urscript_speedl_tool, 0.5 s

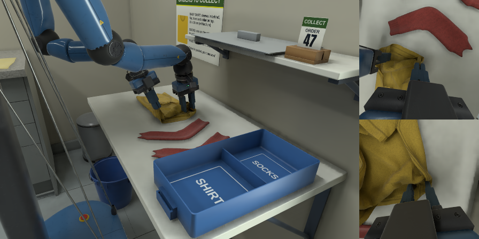R 40 405 948, 14 98 13, 85 -18 49, 30. L -84 367 871, 42 90 -8, -78 31 -54, 2. Base. Camera 1257, 1 44 90, 100 -1 0

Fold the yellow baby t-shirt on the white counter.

speedl(in_tool([0.000, -0.002, 0.018, 0.00, 0.00, 0.00]), a=5) # right
rq_move(173) # right
speedl(in_tool([0.000, 0.000, 0.000, 0.00, 0.00, 0.00]), a=5) # left
rq_move(254) # left
set_base([0.000, 0.000, 0.000])
